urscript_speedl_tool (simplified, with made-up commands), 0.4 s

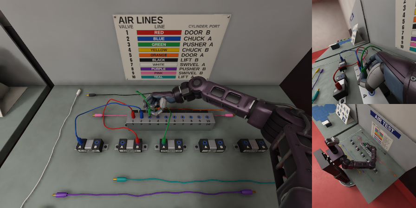R -29 439 325, -57 55 -61, -76 -7 64, 3, tips 15 28 90, 15 49 91, 6 38 53, -8 37 47, -18 35 43. Base. Head 0 50. Camera 533, 0 77 64, 100 0 0

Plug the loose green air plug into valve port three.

speedl(in_tool([-0.020, -0.002, 0.015, -0.01, 0.02, -0.01]), a=5)
rq_move(255)
set_thumb([0.000, 0.000, 0.000])
set_index([0.000, 0.000, 0.000])
set_middle([0.000, 0.000, 0.000])
set_ring([0.000, 0.000, 0.000])
set_little([0.000, 0.000, 0.000])
set_base([0.000, 0.000, 0.000])
set_head([0.00, 0.00])
